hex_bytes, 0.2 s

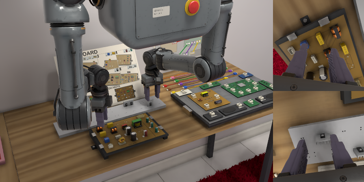R 60 786 1357, 0 100 0, -90 0 -44, 45. L -157 744 1093, 1 100 0, 17 0 99, 41. Base. Camera 840, -1 49 87, 100 2 0

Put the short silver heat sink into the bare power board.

7D184C8168008008008629A378C7FC7FE8033238F3800800800
